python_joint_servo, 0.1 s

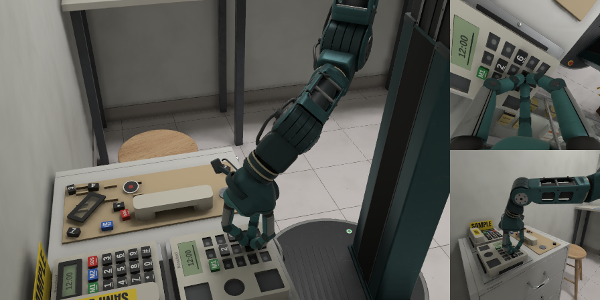R joints -59 11 76 -33 -62 -121, 335 318 62, 0 0 -100, -99 -17 0, 6, tips 0 -10 153, 10 6 153, -11 6 153. Torso joints 756. Base. Camera 411 914 696, -4 -81 -58, -100 5 0
arm.servo_j([-1.027, 0.186, 1.332, -0.583, -1.089, -2.119])
arm.gripper.move(0.006)
arm.move_thumb(0.000, -0.010, 0.153)
arm.move_index(0.010, 0.006, 0.153)
arm.move_middle(-0.011, 0.006, 0.153)
torso.move(0.756)
base.move(0.000, 0.000, 0.000)

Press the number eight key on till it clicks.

arm.servo_j([-1.027, 0.191, 1.304, -0.590, -1.071, -2.105])
arm.gripper.move(0.000)
arm.move_thumb(0.000, -0.005, 0.153)
arm.move_index(0.005, 0.003, 0.153)
arm.move_middle(-0.006, 0.003, 0.153)
